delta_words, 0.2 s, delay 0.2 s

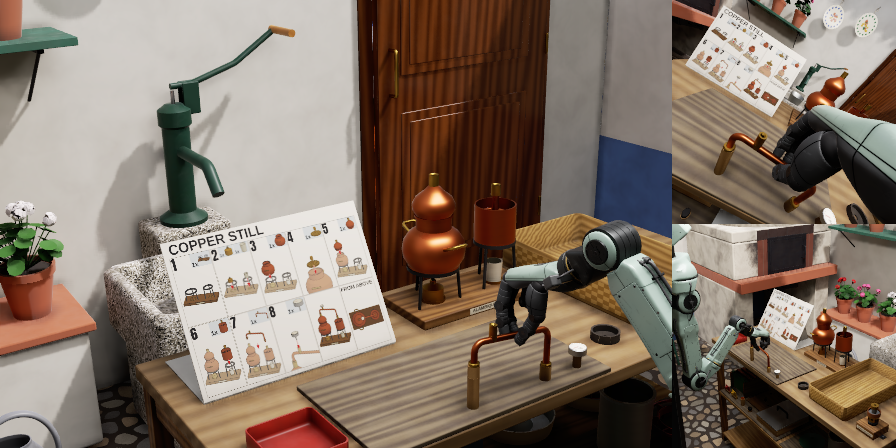R 289 736 1440, -19 98 9, -50 -17 85, 8, tips 19 41 149, 31 68 150, 8 68 150, -13 49 79. Base. Camera 1706, -1 34 94, 100 3 0

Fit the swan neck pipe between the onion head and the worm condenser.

R up 7 close 8t503528489i497487495m499487493r500500494 B500500500
